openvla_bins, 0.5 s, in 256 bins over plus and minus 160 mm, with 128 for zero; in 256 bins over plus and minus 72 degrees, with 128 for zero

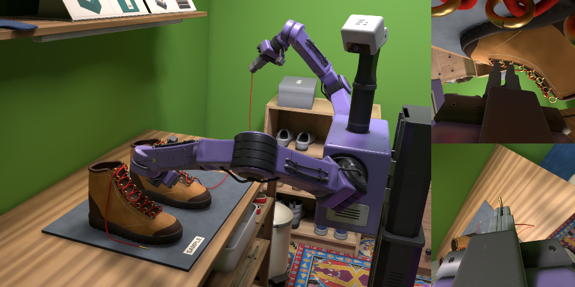R 145 -293 1667, -64 51 58, 75 24 61, 3. L -132 108 1314, 22 30 93, -76 -55 36, 12. Base. Camera 671, 4 -94 -34

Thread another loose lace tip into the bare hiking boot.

65 209 102 134 106 88 0 128 128 128 128 128 128 33 128 128 128
